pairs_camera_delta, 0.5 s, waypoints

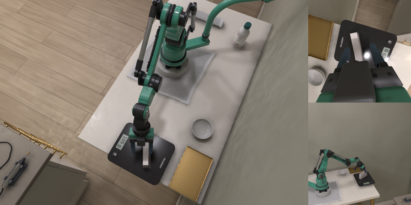R -41 163 754, -1 77 63, -100 -2 0, 48. Camera 864, 0 -38 -92

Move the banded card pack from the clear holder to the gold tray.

position x=+11 y=+2 z=+5 rotation rx=+0.2 ry=-0.1 rz=-1.1
